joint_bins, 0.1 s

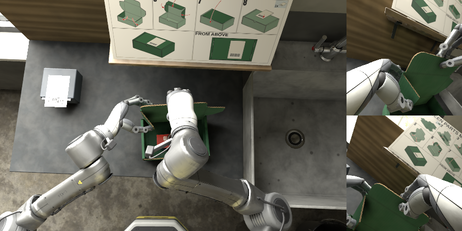R joints 51 28 -38 113 17 -94 54, 702 -92 255, 27 2 -96, 96 6 27, 0, tips 17 41 133, 26 54 135, 6 56 134, -12 56 131. L joints 37 29 -41 106 31 -48 87, 689 -9 155, 6 -82 -57, -100 -7 0, 55, tips 12 -13 134, 25 -85 135, 7 -84 135, -11 -85 132. Torso joints 722. Base. Camera 500 -84 1079, 20 0 -98, 1 -100 1

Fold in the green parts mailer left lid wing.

128 128 128 128 128 128 128 0 128 128 128 128 128 128 128 128 128 128 128 128 128 127 128 127 127 128 128 126 128 127 128 128 130 128 128 130 128 128 130 128 128 128 128 128
